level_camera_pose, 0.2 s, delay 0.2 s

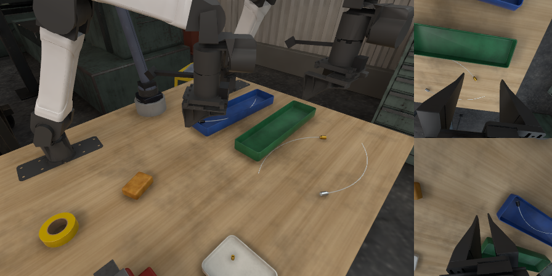R -57 317 498, -6 99 11, 14 -10 98, 20. L 278 284 576, -3 100 -1, 76 3 65, 75. Camera 1216, -2 60 80, 100 3 0
R486579374494599511514490598020 L569571394497600499576503565075

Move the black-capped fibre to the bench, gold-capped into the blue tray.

R494584395490599512496487599020
